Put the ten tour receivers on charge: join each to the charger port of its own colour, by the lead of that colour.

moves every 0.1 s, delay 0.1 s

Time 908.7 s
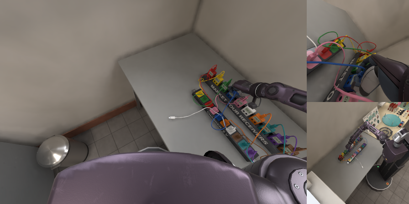C563 R602636333511599512450495586003t515528590i516549591m505537556r492535550l482534546e614555256 E500563

hold
hold
hold
hold
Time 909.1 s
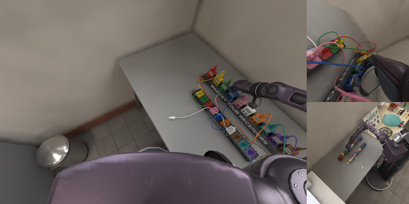C563 R602636333511599511450496586003t515528590i516549591m505537556r492535550l482534546e614555256 E500563

hold
R506498505
R507497506t500502500
Ri499498500r500500501
R507498506m500499501
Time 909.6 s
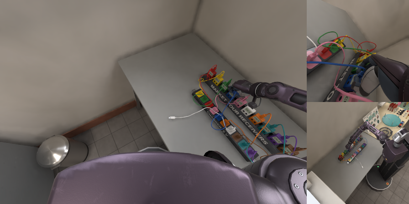C563 R602636333511599511450496586003t515528590i516549591m505537556r492535550l482534546e614555257 E500563

Ri499499500m500499502r500500502l501499501
R508498506
Rm500500502r500499501l501499501
Rt500502500r500499501l500500501
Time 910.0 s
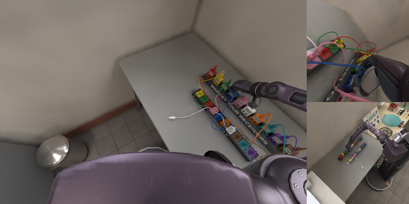C563 R602636334511599511450496586002t515527591i516548591m505536557r492535551l482533546e615555257 E500563

hold
Rt500502499
Rm500500502
hold
R506498504r500500501
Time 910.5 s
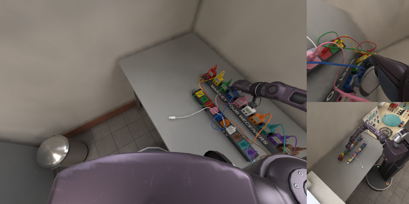C563 R602636334511599511450496586003t515527591i516548591m505536558r492534552l482533547e615555257 E500563

R503498503
R502500502
R501501502501501500500e500498502
R502501502e500497503
